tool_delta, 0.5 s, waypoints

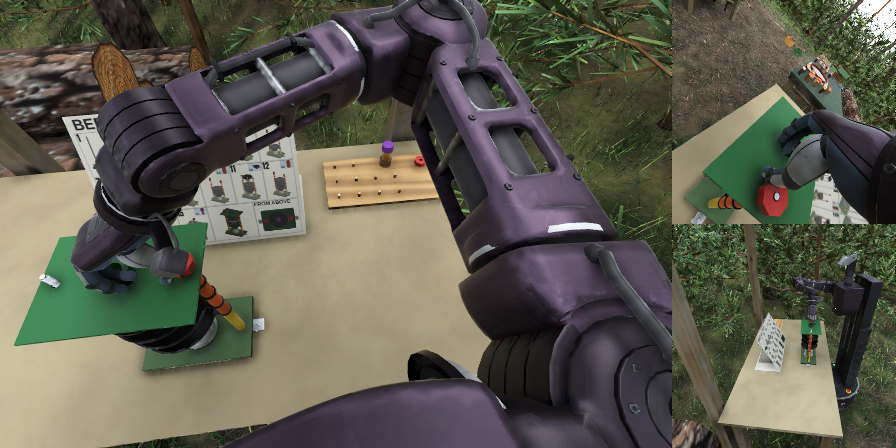R -227 335 145, -2 100 0, -98 -2 -21, 32, tips 18 16 104, 20 65 105, 6 56 103, -8 33 55, -18 33 50. Base. Camera 632, 0 84 55, 100 0 0

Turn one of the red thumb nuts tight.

R483500504501500500512t490501499i500500500m499528503r500500500l500500499 B500500500
